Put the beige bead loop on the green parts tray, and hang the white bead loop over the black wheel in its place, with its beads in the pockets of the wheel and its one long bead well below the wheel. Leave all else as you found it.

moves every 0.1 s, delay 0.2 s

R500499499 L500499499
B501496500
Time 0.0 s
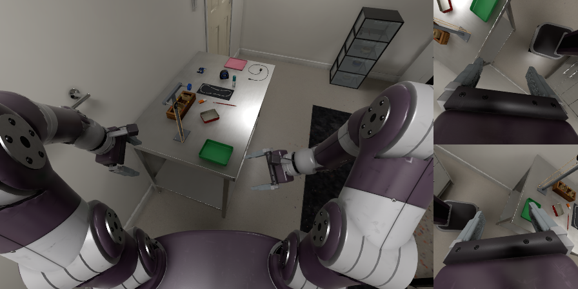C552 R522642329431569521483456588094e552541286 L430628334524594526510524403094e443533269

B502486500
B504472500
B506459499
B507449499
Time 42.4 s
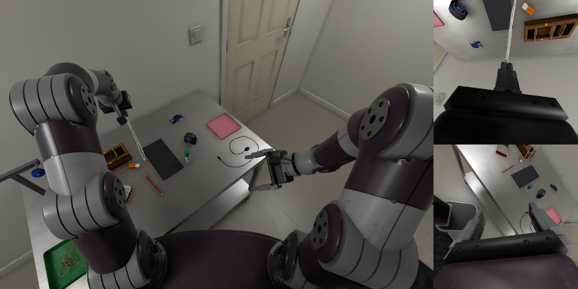C553 R526642330431569520483457588094e556541287 L405634391484590541406499465001e435551308

hold
hold
hold
hold
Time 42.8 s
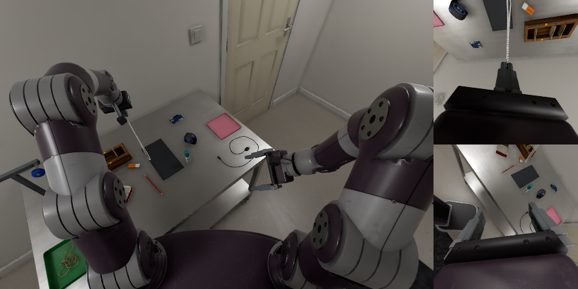C553 R526642330431569520483457588094e556541287 L405634391484590541406499465001e435551308

hold
hold
hold
hold
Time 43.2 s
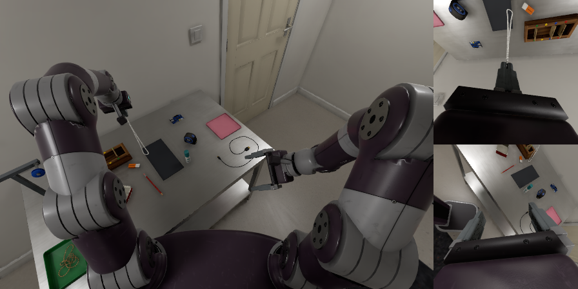C553 R526642330431569520483457588094e556541287 L405634391484590541406499465001e435551308

hold
hold
hold
hold
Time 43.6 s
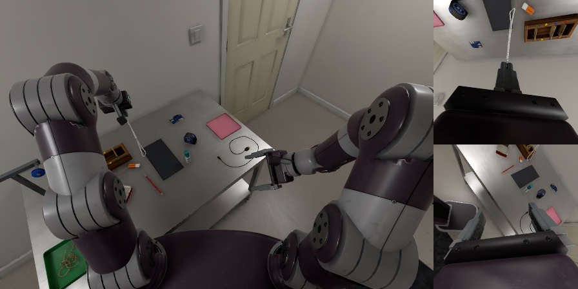C553 R526642330431569520483457588094e556541287 L405634391484590541406499465001e435551308

hold
hold
hold
hold
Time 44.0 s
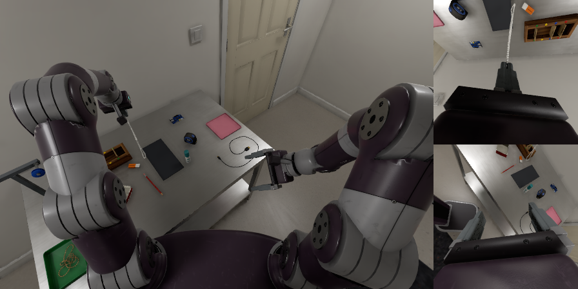C553 R526642330431569520483457588094e556541287 L405634391484590541406499465001e435551308

hold
hold
hold
hold
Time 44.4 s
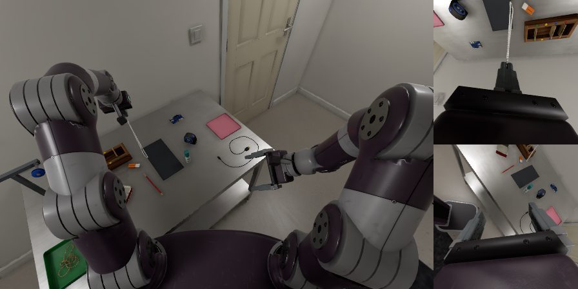C553 R526642330431569520483457588094e556541287 L405634391484590541406499465001e435551308

hold
hold
hold
hold
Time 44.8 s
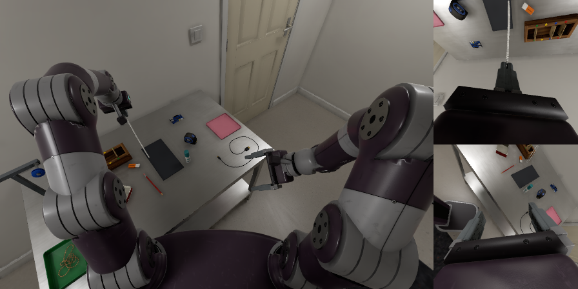C553 R526642330431569520483457588094e556541287 L405634391484590541406499465001e435551308

hold
hold
hold
hold
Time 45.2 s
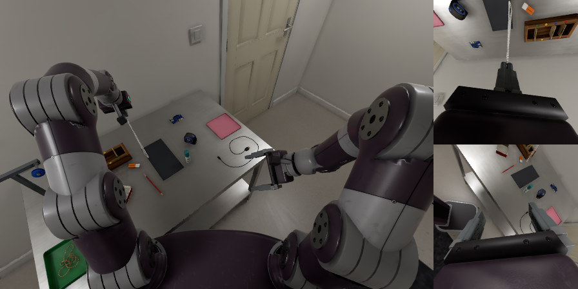C553 R526642330431569520483457588094e556541287 L405634391484590541406499465001e435551308

hold
hold
hold
hold
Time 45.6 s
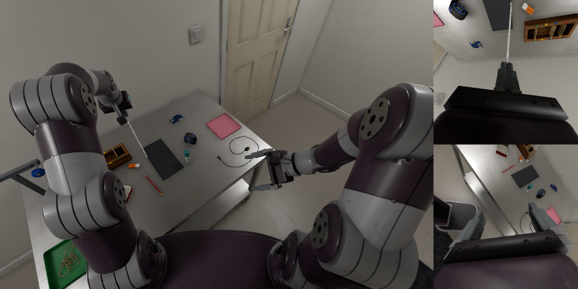C553 R526642330431569520483457588094e556541287 L405634391484590541406499465001e435551308

hold
hold
hold
hold
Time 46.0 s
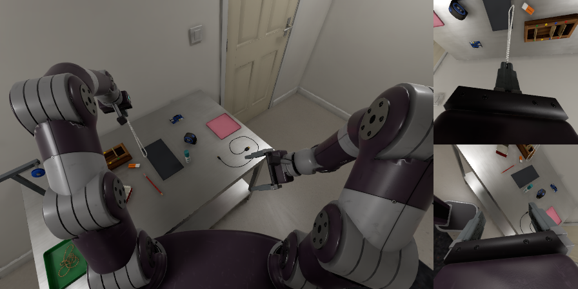C553 R526642330431569520483457588094e556541287 L405634391484590541406499465001e435551308

hold
hold
hold
hold
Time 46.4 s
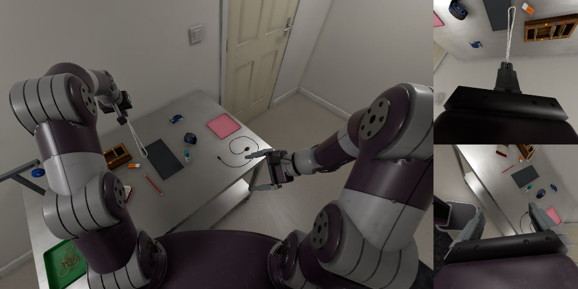C553 R526642330431569520483457588094e556541287 L405634391484590541406499465001e435551308

hold
hold
hold
hold
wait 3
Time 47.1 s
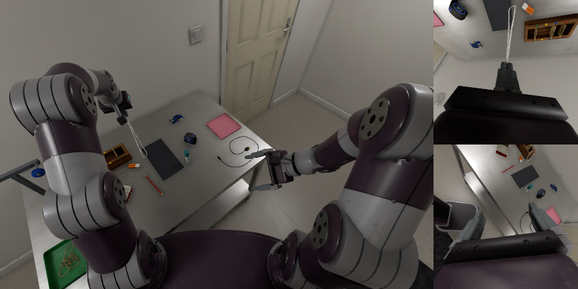C553 R526642330431569520483457588094e556541287 L405634391484590541406499465001e435551308

hold
hold
hold
hold
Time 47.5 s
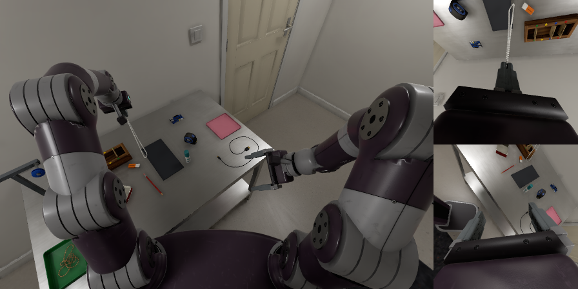C553 R526642330431569520483457588094e556541287 L405634391484590541406499465001e435551308

hold
hold
hold
hold
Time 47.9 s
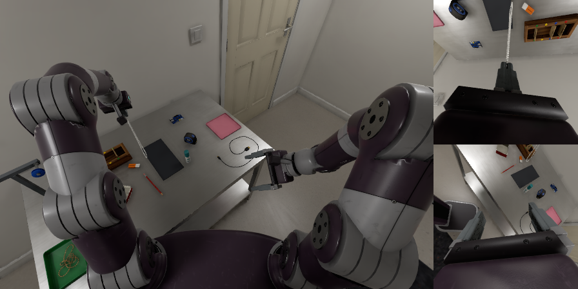C553 R526642330431569520483457588094e556541287 L405634391484590541406499465001e435551308

hold
hold
hold
hold
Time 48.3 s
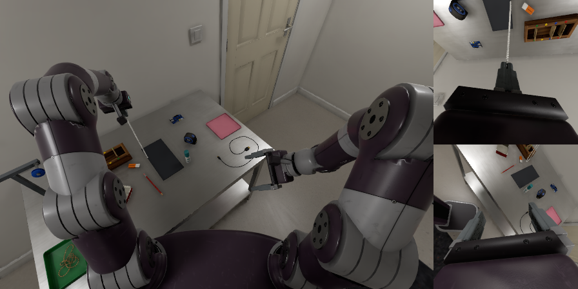C553 R526642330431569520483457588094e556541287 L405634391484590541406499465001e435551308

hold
hold
hold
hold
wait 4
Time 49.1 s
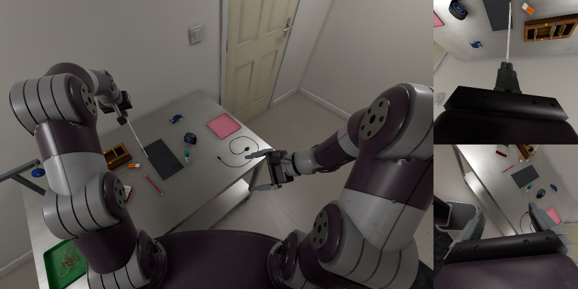C553 R526642330431569520483457588094e556541287 L405634391484590541406499465001e435551308

hold
hold
hold
hold
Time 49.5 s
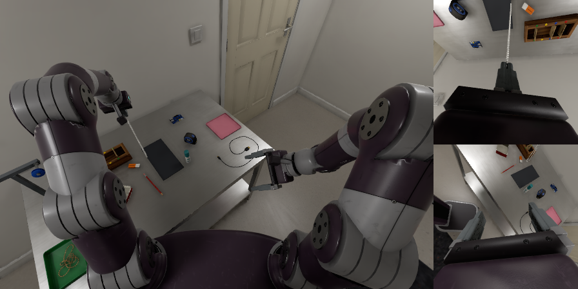C553 R526642330431569520483457588094e556541287 L405634391484590541406499465001e435551308

hold
hold
hold
hold
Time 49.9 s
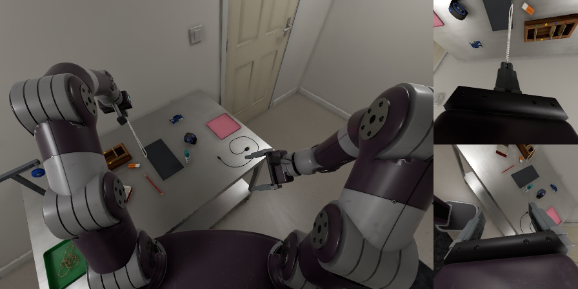C553 R526642330431569520483457588094e556541287 L405634391484590541406499465001e435551308

hold
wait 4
L498499496
L496499492500499500500
L493499488500498499500
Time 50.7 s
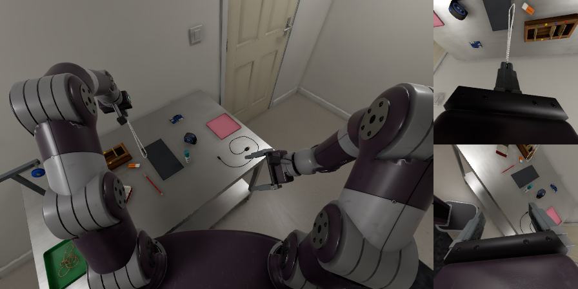C553 R526642330431569520483457588094e556541287 L405634391484590541406499465001e435551308

L491500484500497499500
L488500479500496500500
L485500475500496500500
L482500470499495500500
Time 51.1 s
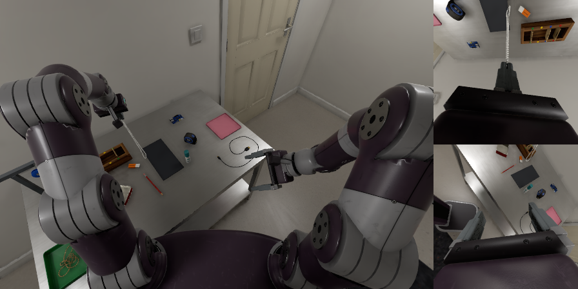C553 R526642330431569520483457588094e556541287 L401634385483590541408500461001e434549304

L479500466499494500500
L476500461500493500500
L473501457500492500500
L471501454499491500500
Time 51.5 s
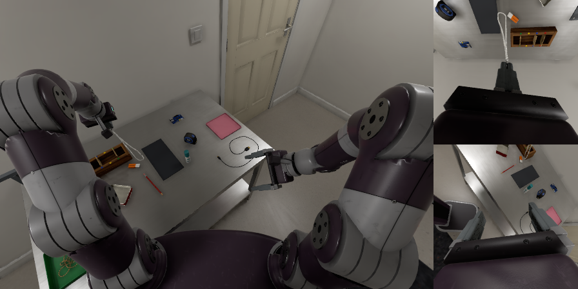C553 R526642330431569520483457588094e556541287 L392634371480590539411500454001e433545296

L470501452499491500500
L469500453499491500500
L468500453499491500500
L467501454499491500500
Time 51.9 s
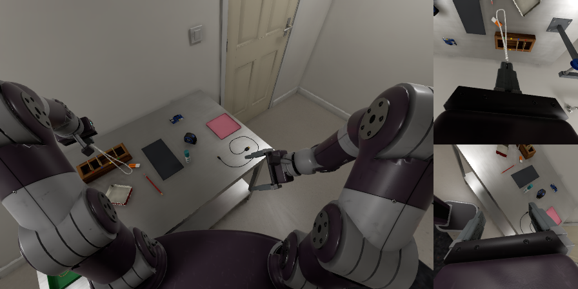C553 R526642330431569520483457588094e556541287 L380635352476590536417501443001e430542287

L465501456498491500500
L463501457498491500500
L462500459499491500500
L461501460499491500500
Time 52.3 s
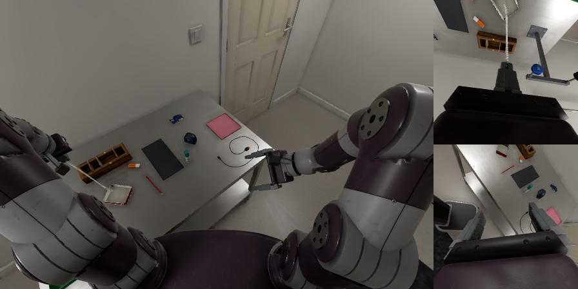C553 R526642330430569520483457588094e556541287 L365636334472591532425501434001e426542281

L459501462499491500500
L457501464499491500500
L456500465499491500500
L456500468499491501500
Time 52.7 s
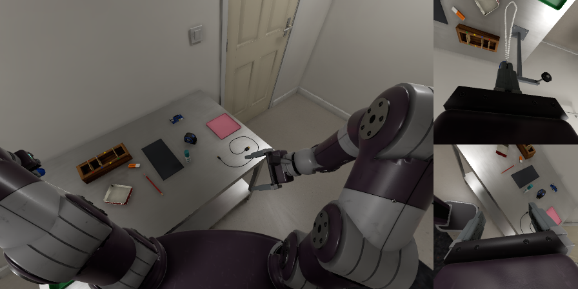C553 R526642330430569520483457588094e556541287 L349636319470591528434501425001e419544277

L457501470499492501500
L459501473499493500500
L460500475499493500500
L463501480500494501500
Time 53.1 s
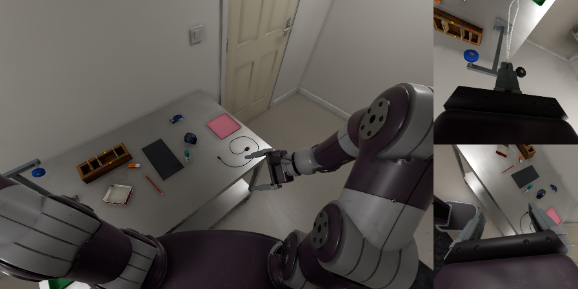C553 R526642330431569520483457588094e557541287 L331637306468592524443501418001e408549275

L467501485500495501500
L471501489499496501500
L474500493499496501500
L479500497
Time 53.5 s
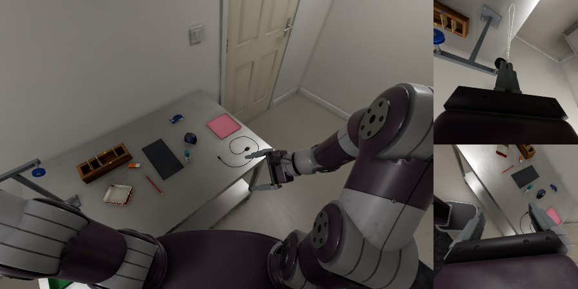C553 R526642330431569520483457588094e557541288 L317638299466592521449501414001e399556273

L483500500500498501500
L488500501
L491500503
L494500504
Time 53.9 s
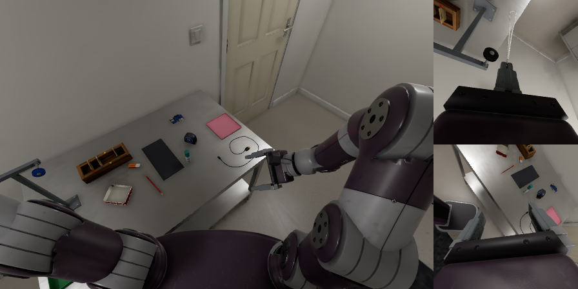C553 R526642330431569520483457588094e557541287 L309639299465592520451500413001e394561274

L496499505
L498499504
L499498503
hold
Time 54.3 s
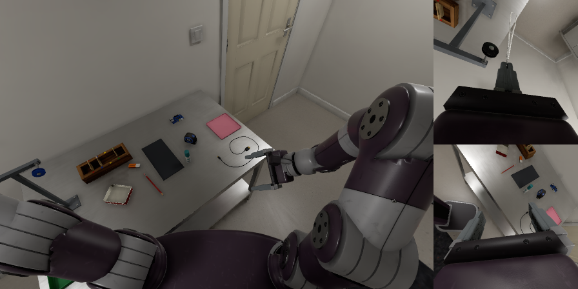C553 R526642330431569520483457588094e557541287 L307639301465592520451500413001e392563275

hold
hold
hold
hold
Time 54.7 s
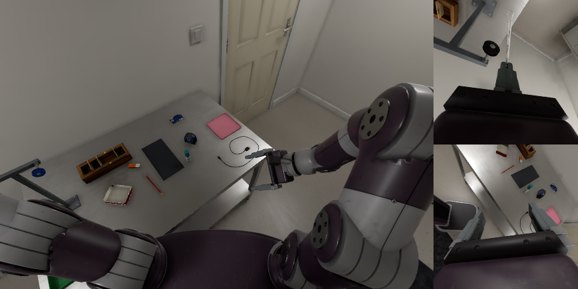C553 R526642330431569520483457588094e557541287 L307639301465592520451500413001e392564275

L502499500
hold
hold
hold
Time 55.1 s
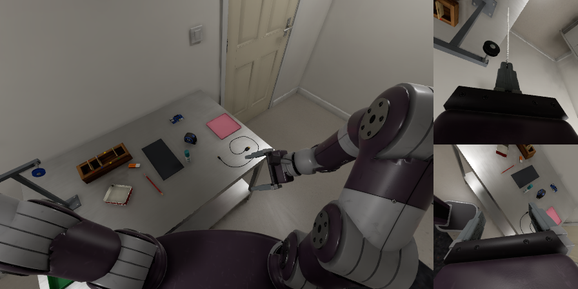C553 R526642330431569520483457588094e557541287 L307639301465592520451500413001e392564275

hold
hold
hold
hold
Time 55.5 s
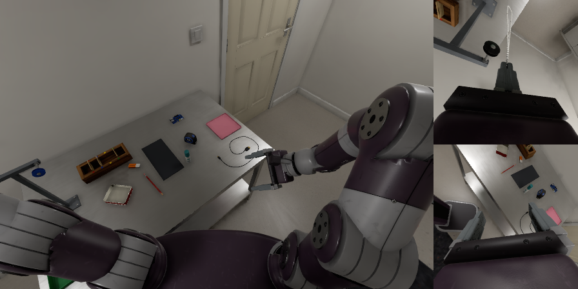C553 R526642330431569520483457588094e557541287 L307639301465592520451500413001e392563275

hold
hold
hold
hold
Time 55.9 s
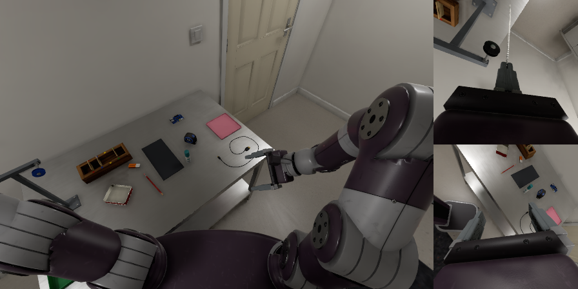C553 R526642330431569520483457588094e557541287 L307639301465592520451500413001e392563275

hold
hold
hold
hold
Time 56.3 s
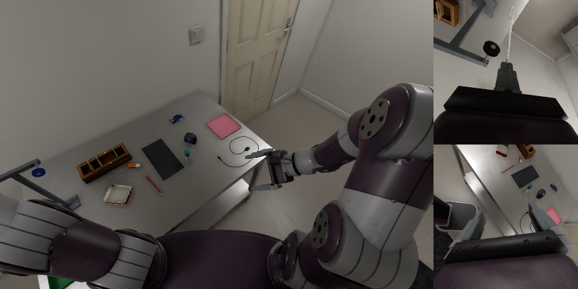C553 R526642330431569520483457588094e557541287 L307639301465592520451500413001e392563275

hold
hold
hold
hold
